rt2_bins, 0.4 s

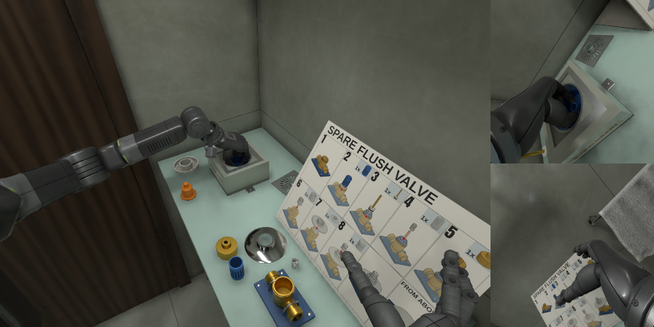R 496 -181 305, 70 71 -2, 71 -70 11, 96, tips 15 -12 123, 21 106 124, 4 106 125, -13 107 122, -28 104 102. L 621 386 44, 7 16 -98, -94 34 -1, 7, tips 15 -32 124, 15 -62 125, 7 -45 62, -10 -42 56, -22 -41 51. Base. Camera 240 -248 636, 43 66 -62, 81 -59 -7

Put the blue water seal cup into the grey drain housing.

0 128 128 128 128 128 128 0 128 128 128 128 128 128 128 128 128 128 128 128 128 128 128 128 128 128 128 128 128 223 127 139 131 127 118 131 128 128 129 128 128 129 128 128 128 128 128 128
